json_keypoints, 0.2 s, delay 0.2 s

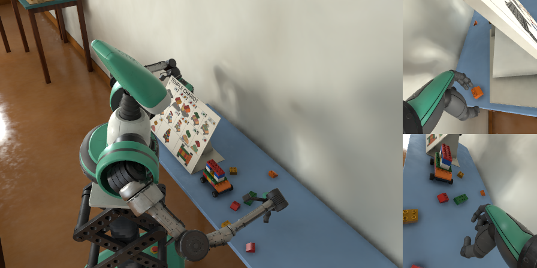R 537 -125 78, -1 -1 -100, 18 98 -1, 24, tips 16 19 106, 17 74 108, 7 43 74, -10 40 66, -22 40 59. L 252 651 69, -3 -6 -100, -87 50 0, 50, tips 15 -14 124, 23 -79 125, 6 -79 125, -10 -40 66, -21 -39 59. Base. Camera 190 -1113 1285, 7 78 -63, 100 -7 3
{"right": {"points": [537.8, -123.1, 197.9, 533.0, -146.3, 78.2, 541.1, -103.0, 77.6], "thumb": [16.5, 19.4, 106.2], "index": [16.5, 73.8, 108.1], "middle": [6.6, 43.1, 74.0], "ring": [-10.0, 40.2, 65.7], "little": [-21.7, 39.6, 59.4]}, "left": {"points": [255.9, 657.8, 188.8, 221.6, 668.0, 69.1, 281.9, 633.1, 69.1], "thumb": [14.9, -14.3, 124.4], "index": [23.4, -78.7, 125.2], "middle": [6.1, -79.3, 125.1], "ring": [-9.8, -40.4, 66.1], "little": [-21.5, -39.4, 59.5]}, "base": [0.0, 0.0, 0.000]}

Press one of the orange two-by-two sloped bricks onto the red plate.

{"right": {"points": [538.1, -122.8, 197.7, 533.2, -145.9, 78.1, 541.2, -102.8, 77.4], "thumb": [16.7, 19.8, 106.2], "index": [15.8, 74.5, 109.0], "middle": [6.6, 43.1, 74.1], "ring": [-10.0, 40.1, 65.6], "little": [-21.3, 39.5, 58.8]}, "left": {"points": [255.6, 668.9, 182.8, 215.2, 665.3, 64.6, 277.6, 634.9, 64.6], "thumb": [15.0, -14.4, 124.4], "index": [23.6, -78.4, 125.0], "middle": [6.0, -79.3, 125.0], "ring": [-9.9, -40.6, 65.3], "little": [-20.9, -39.4, 58.9]}, "base": [-0.1, -0.1, 0.000]}
